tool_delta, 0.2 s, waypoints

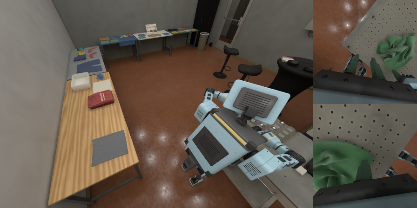R 967 1170 572, 0 100 0, -46 0 -89, 0. L 854 1035 795, 1 100 0, 82 0 -57, 34. Base. Camera 1187, 0 72 69, 100 0 0

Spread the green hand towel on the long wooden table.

R500499500500500500500 L500500500 B500500500
